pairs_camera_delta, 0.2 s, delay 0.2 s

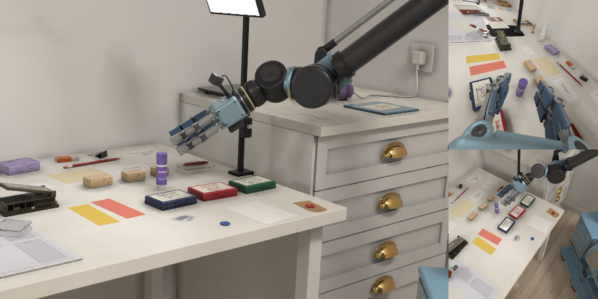R -99 -24 1736, -85 53 4, -10 -23 97, 60. Camera 492, 3 -97 -22

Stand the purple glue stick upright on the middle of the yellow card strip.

position x=-26 y=+41 z=+8 rotation rx=-0.1 ry=+0.0 rz=+0.2
